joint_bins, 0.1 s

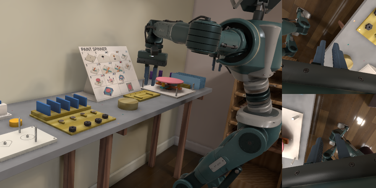R joints 65 98 -62 133 -85 90 96, 285 -379 179, 0 0 -100, -87 -50 0, 29. L joints 63 95 -60 130 94 -91 -33, 301 378 179, 1 0 -100, 93 36 1, 17. Torso joints 391. Base. Camera -222 1227 389, 53 -81 -25, -82 -57 10

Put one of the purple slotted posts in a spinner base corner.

128 128 128 128 128 128 128 67 128 128 128 128 128 128 128 39 128 133 141 128
